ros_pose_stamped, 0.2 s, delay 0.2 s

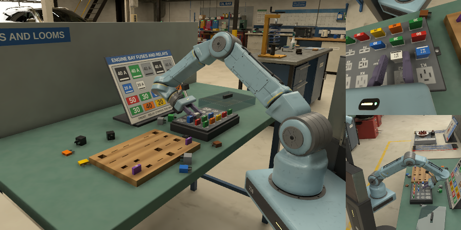R 309 -354 63, -58 66 -48, 75 66 0, 35. Base. Camera 576 676 429, -16 -93 -33, -99 17 0
pose: {position: {x: 0.3086, y: -0.3539, z: 0.0633}, orientation: {x: -0.357, y: -0.784, z: -0.210, w: 0.463}}
gripper: {position: 0.0345}
base: {forward: 0.0000, left: 0.0000, turn_left: 0.000}

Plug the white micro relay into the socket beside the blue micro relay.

pose: {position: {x: 0.3108, y: -0.3532, z: 0.0668}, orientation: {x: -0.357, y: -0.784, z: -0.209, w: 0.463}}
gripper: {position: 0.0350}
base: {forward: -0.0001, left: -0.0002, turn_left: 0.000}
